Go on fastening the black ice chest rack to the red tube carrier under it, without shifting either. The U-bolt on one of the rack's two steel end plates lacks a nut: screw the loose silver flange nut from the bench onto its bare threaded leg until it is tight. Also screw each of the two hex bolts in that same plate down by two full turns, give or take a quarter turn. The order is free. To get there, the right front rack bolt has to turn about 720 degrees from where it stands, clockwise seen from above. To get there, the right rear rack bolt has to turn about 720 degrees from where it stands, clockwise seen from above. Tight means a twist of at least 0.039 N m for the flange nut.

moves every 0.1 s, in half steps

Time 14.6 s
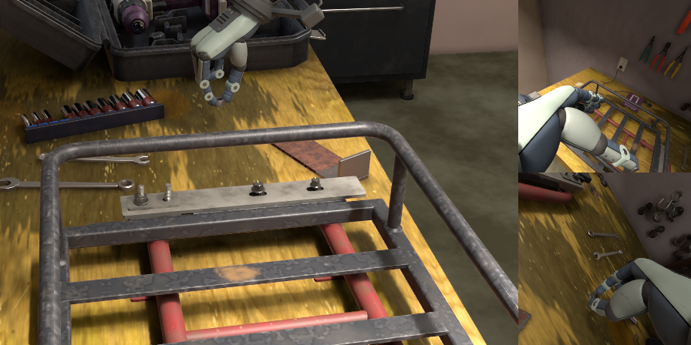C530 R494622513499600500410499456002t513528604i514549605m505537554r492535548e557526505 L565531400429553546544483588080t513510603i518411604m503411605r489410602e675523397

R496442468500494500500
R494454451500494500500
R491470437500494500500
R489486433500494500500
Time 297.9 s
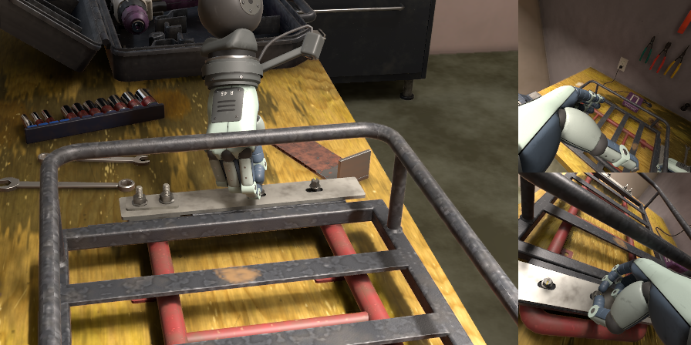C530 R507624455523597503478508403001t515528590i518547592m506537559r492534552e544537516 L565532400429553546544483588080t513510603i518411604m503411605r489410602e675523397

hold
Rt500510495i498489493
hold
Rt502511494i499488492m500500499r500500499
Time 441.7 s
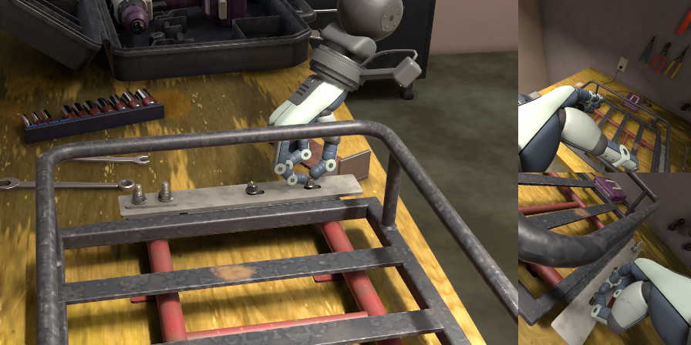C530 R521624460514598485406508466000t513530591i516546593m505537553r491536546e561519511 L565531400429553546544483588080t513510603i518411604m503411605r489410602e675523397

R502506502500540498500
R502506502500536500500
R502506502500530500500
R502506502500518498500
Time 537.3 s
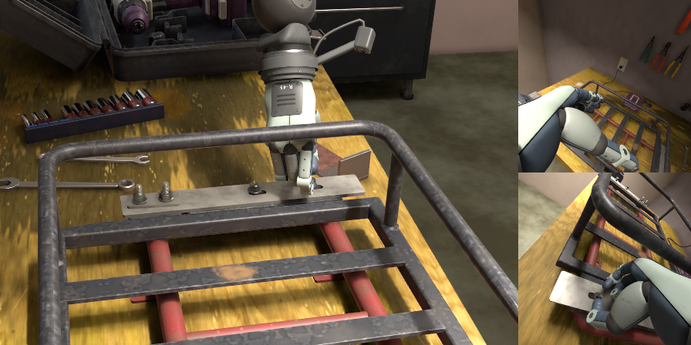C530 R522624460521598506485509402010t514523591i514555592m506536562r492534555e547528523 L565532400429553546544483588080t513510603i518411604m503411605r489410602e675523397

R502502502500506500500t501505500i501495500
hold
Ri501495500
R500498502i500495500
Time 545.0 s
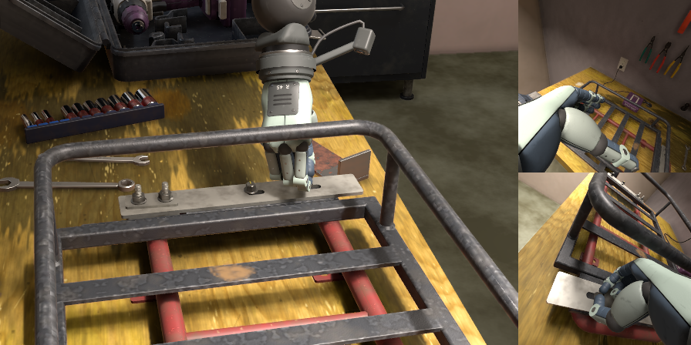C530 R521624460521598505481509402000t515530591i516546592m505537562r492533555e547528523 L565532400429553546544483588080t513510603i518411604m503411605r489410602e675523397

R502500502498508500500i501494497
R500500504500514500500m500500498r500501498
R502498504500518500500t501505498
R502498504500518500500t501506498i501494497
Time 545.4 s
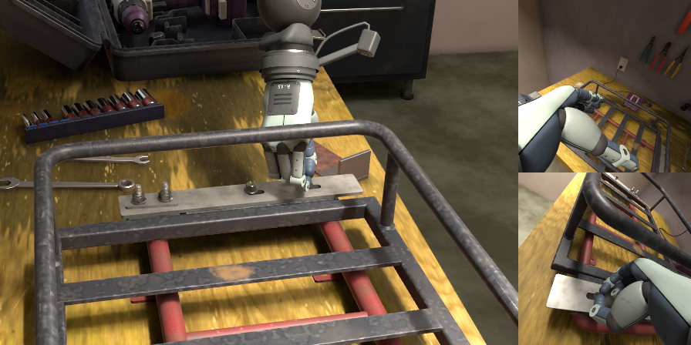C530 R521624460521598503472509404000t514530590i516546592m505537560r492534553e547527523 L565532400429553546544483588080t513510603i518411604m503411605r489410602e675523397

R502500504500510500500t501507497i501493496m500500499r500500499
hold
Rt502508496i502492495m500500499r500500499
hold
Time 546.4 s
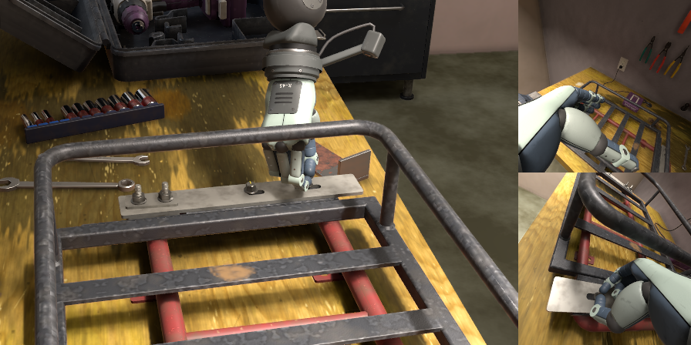C530 R521624460521598502468509406000t514530591i515546592m505537558r492534551e548527524 L565532400429553546544483588080t513510603i518411604m503411605r489410602e675523397

R500500504
Rt503513493i503486491m500500499
Rt503514492i503486490
hold
Rt503515491i503485489m500500499r500501499
hold
Rt503516490i503484488
hold
Rt503517489i503483487r500500499
hold
Rt504518488i504482486m500500499
hold
Rt504519488i504481485
Rt504520487i505481484
hold
Rt504521486i505480483m500501499r500500499
hold
Rt505522485i506479482
hold
Rt505523484i506478481m500500499r500501499
hold
Rt505524482i506477479
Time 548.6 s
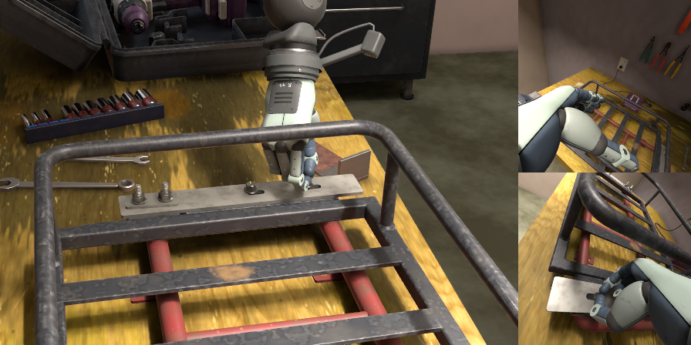C530 R521624460521598502468509406000t514530591i515546592m505538554r492536548e548527524 L565532400429553546544483588080t513510603i518411604m503411605r489410602e675523397

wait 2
R500502504500502500500
R500502504500504500500
R500504504500506500500
R500504504500508500500
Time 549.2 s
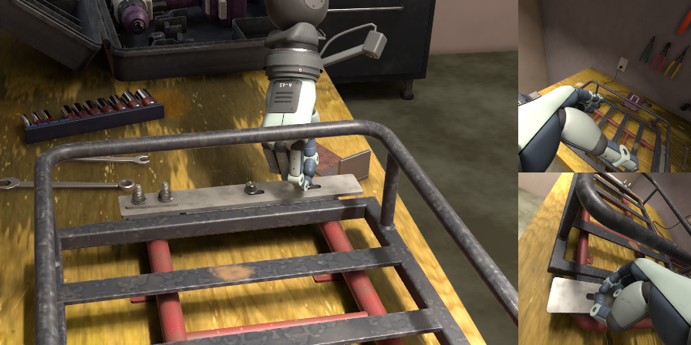C530 R521624460521598501465509407000t514530591i516546593m505538553r492536547e548526524 L565532400429553546544483588080t513510603i518411604m503411605r489410602e675523397

R500506504500512500500
R500506506500516500500
R500506506500516500500
R500506504500516500500
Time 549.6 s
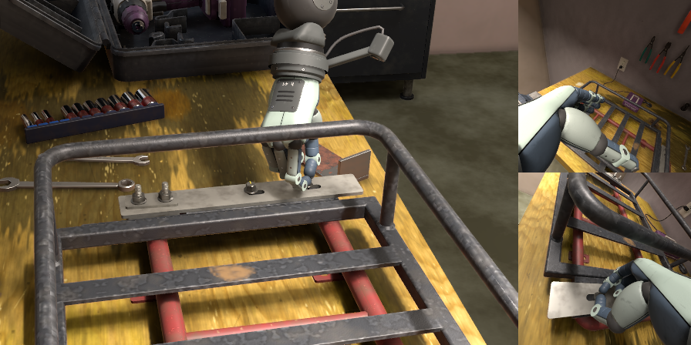C530 R521624460521598499455509411000t513531591i516546593m505538553r492536547e549525524 L565532400429553546544483588080t513510603i518411604m503411605r489410602e675523397

R500506504500518500500
R500506506500518500500
R500506506502518498500
R500506506502518498500
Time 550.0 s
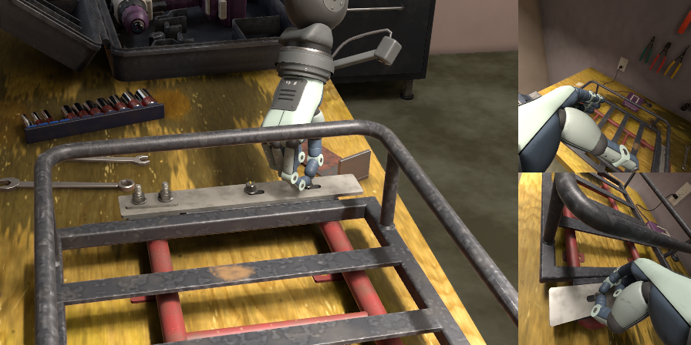C530 R521624460521598497446509416000t513531591i516546593m505538553r492536547e550524523 L565532400429553546544483588080t513510603i518411604m503411605r489410602e675523397

R500506506500520500500
R500506506500520500500
R500506504500514500500
hold
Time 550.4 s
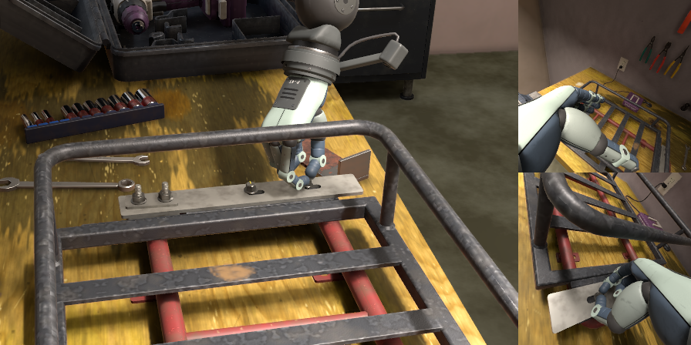C530 R521624460520598494436509424000t513531591i516546593m505538553r492536547e551523522 L565532400429553546544483588080t513510603i518411604m503411605r489410602e675523397

hold
R500506504502508500500t507524482i506476478m500500499
R500506506502514500500
R502506506500518498500
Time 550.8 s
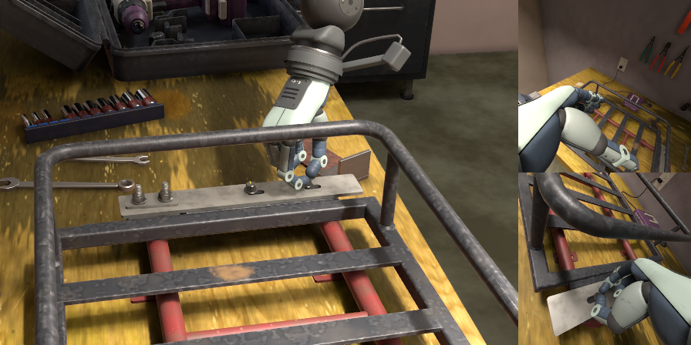C530 R521624460520598493431509428000t513531591i516546593m505538553r492536547e552522522 L565532400429553546544483588080t513510603i518411604m503411605r489410602e675523397

R502506506500520498500
R502506506500522500500
R502506504500524500500
R502506504502524498500
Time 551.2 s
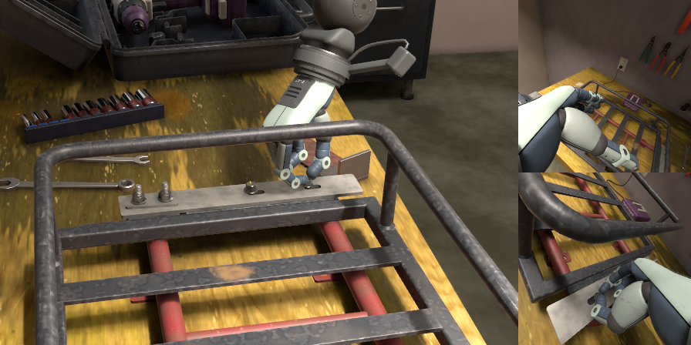C530 R521624460518598490422508439000t513531591i516546593m505538552r492536547e554521520 L565532400429553546544483588080t513510603i518411604m503411605r489410602e675523397

R502506504502524498500
R502506504500524500500
R502506504500524500500
R502506504500518498500
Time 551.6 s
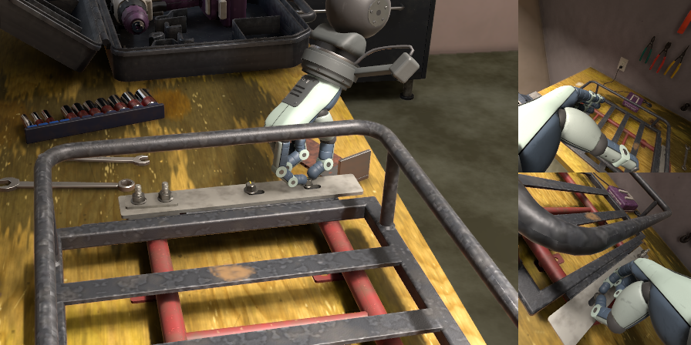C530 R521624460516598487411509454000t513531591i516546593m505538552r492536547e556520517 L565532400429553546544483588080t513510603i518411604m503411605r489410602e675523397

R502506504500510498500
hold
hold
R502506504500508500500
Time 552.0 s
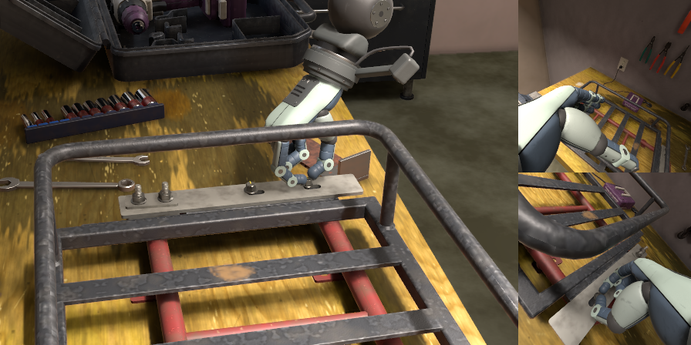C530 R521624460516598486410509457000t513531591i516546593m505538552r492536547e557520516 L565532400429553546544483588080t513510603i518411604m503411605r489410602e675523397

R502506504500514500500
R504506504502518498500
R504506504502520498500
R504506504500522500500t508524482
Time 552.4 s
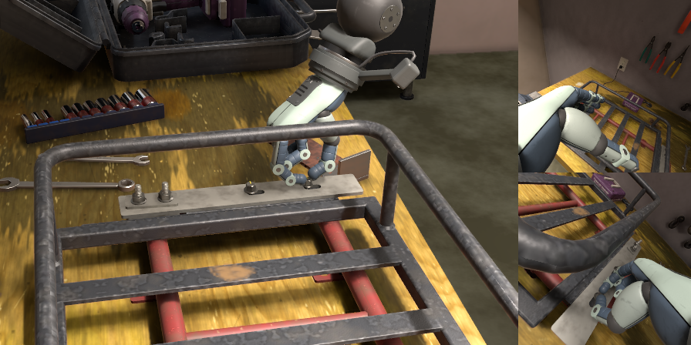C530 R521624460514598485405509470000t513531591i516546593m505538552r492536547e559519513 L565532400429553546544483588080t513510603i518411604m503411605r489410602e675523397

R504506504500524500500
R504506504500524498500
R504506504500524498500
R504506502500524498500
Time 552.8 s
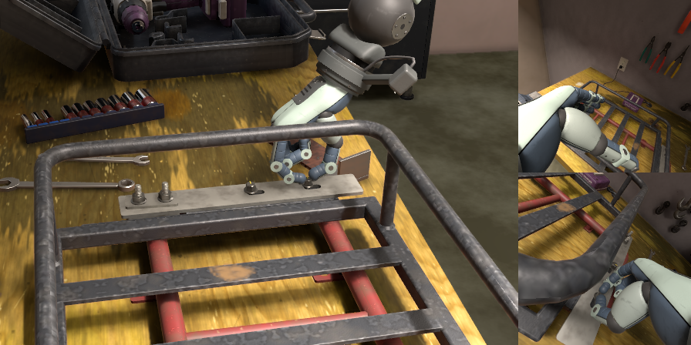C530 R521624460511598482401509487000t513531591i516546593m505538552r492536547e561519509 L565532400429553546544483588080t513510603i518411604m503411605r489410602e675523397

R504506502500522498500
R504506502500518498500
hold
R504506502500506500500
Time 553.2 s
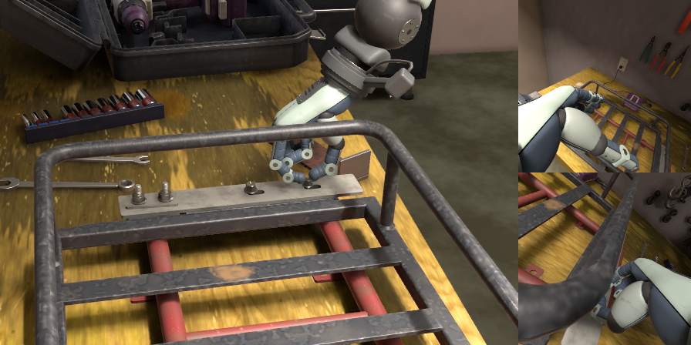C530 R521624460509598481400509497000t513531591i516546593m505538552r492536547e563520507 L565532400429553546544483588080t513510603i518411604m503411605r489410602e675523397

hold
hold
R502506502500490498500
R502506502500480498500
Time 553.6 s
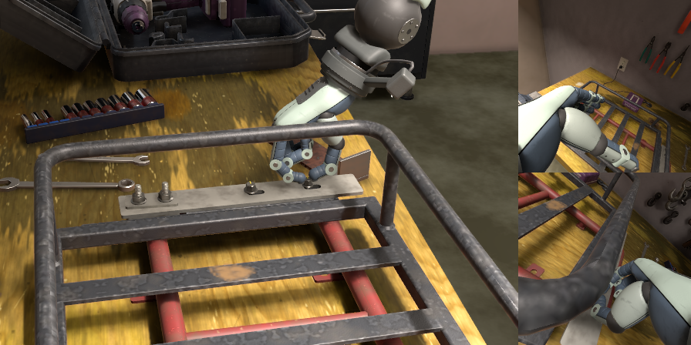C530 R521624460510598482401509492000t514530591i516546593m505538552r492536547e563520507 L565532400429553546544483588080t513510603i518411604m503411605r489410602e675523397

R502506502500478498500
R502506502500480498500
hold
R504506502500496500500
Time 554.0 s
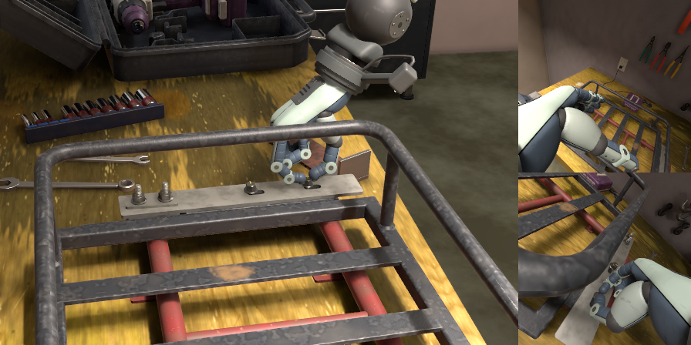C530 R521624460512598483402509482000t515530591i516546592m505538552r492536547e561519510 L565532400429553546544483588080t513510603i518411604m503411605r489410602e675523397

R506506502
hold
R508506503
hold
hold
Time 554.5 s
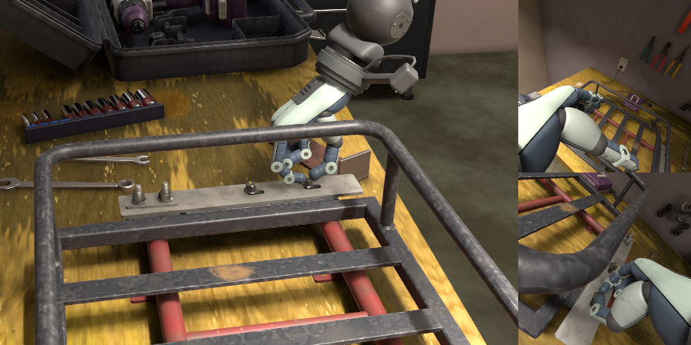C530 R521624460512598483402508481000t515530591i516546593m505538552r492536547e561519510 L565532400429553546544483588080t513510603i518411604m503411605r489410602e675523397

R510506503
hold
hold
R510506503
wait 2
R510506503
R512506503
hold
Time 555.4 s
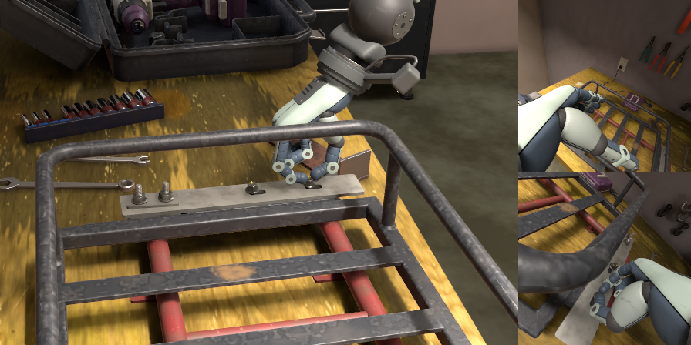C530 R521624460512598483402508481000t515530591i516546593m505538552r492536547e561519510 L565532400429553546544483588080t513510603i518411604m503411605r489410602e675523397

R512506503
hold
R512506503
hold
hold
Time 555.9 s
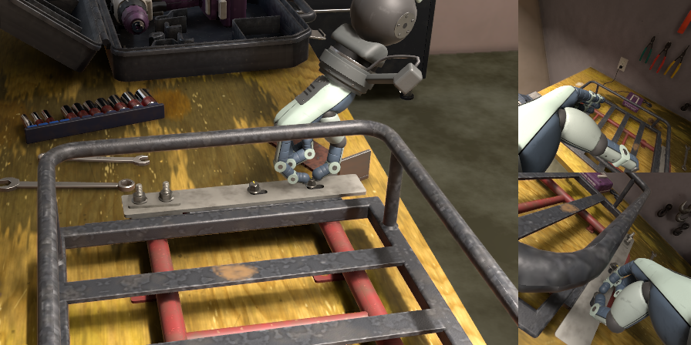C530 R522624460511598483402508481000t515531591i516546593m505538552r492536547e562519510 L565532400429553546544483588080t513510603i518411604m503411605r489410602e675523397

R510506503
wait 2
R506504502t504514492i503486490
R502502502t500501500i500499500
Rt500499500i500501500
hold
